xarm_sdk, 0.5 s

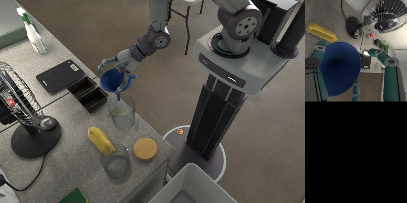R 419 -230 318, 65 -41 -64, -19 -90 39, 102, tips 0 -69 122, 31 18 124, -60 34 122. Camera 674 256 858, -43 -44 -79, -73 68 2
arm.set_servo_cartesian([418.8, -229.9, 317.8, 148.4, -41.1, 10.3])
arm.set_gripper_position(730)
arm.move_thumb(0.0, -69.2, 122.2)
arm.move_index(30.7, 17.7, 123.9)
arm.move_middle(-59.7, 34.5, 122.2)

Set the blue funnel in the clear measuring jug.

arm.set_servo_cartesian([416.4, -228.8, 290.2, 148.7, -41.0, 10.2])
arm.set_gripper_position(623)
arm.move_thumb(-1.0, -54.2, 126.2)
arm.move_index(30.4, 17.6, 123.9)
arm.move_middle(-36.2, 26.5, 127.2)
